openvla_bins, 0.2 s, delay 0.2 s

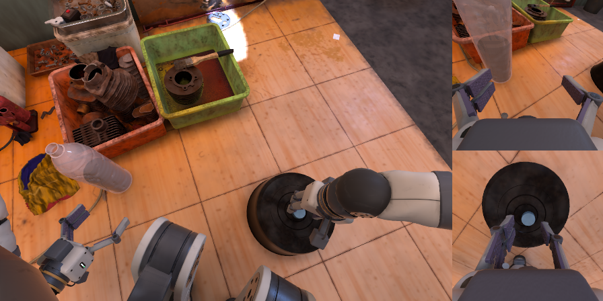R 195 145 518, 0 36 93, 91 40 -15, 50. L -311 164 545, 27 -60 75, 96 13 -24, 120. Camera 730, 0 -36 -93

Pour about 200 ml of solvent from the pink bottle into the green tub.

128 128 128 128 128 128 106 114 117 132 140 112 117 255
